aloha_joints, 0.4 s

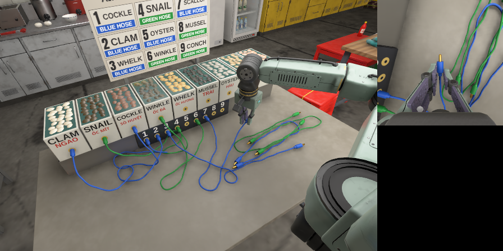R joints 78 103 -88 111 93 -89 104, 671 -208 67, 6 -16 -98, -94 -34 0, 14. Torso joints 621. Base. Camera 213 266 608, 68 -31 -67, -47 -88 -6
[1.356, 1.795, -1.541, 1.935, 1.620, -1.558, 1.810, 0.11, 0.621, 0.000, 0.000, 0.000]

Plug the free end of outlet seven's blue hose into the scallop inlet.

[1.365, 1.807, -1.511, 1.919, 1.641, -1.579, 1.767, 0.00, 0.621, 0.000, 0.000, 0.000]
